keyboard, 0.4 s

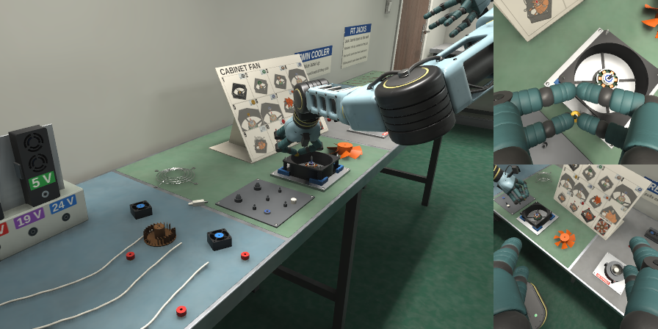R 557 75 1208, -80 60 3, -2 -9 100, 112, tips 19 -66 131, 19 66 131, -19 66 131, -19 -66 131. L 129 372 978, -6 79 62, 100 0 9, 0, tips 19 8 108, 19 -7 108, -19 -9 109, -19 9 109. Base. Camera 462, 0 39 92, 100 0 0

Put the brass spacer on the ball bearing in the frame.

L> d35 f19 w42 thumb 0 -2 -1 index 0 3 -2 middle 0 3 -2 ring 0 -2 -1
